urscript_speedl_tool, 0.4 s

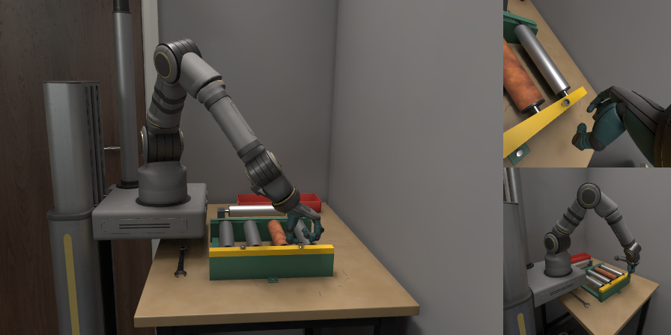R 125 368 878, 1 100 0, 95 -1 31, 14, tips 14 21 90, 14 58 91, 6 36 62. Base. Camera 465, 0 21 98, 100 -1 0

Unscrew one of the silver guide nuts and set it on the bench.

speedl(in_tool([0.028, 0.000, 0.007, 0.01, 0.01, 1.43]), a=5)
rq_move(212)
set_thumb([0.000, 0.000, 0.000])
set_index([0.000, 0.000, 0.000])
set_middle([0.000, 0.000, 0.000])
set_base([0.000, 0.000, 0.000])
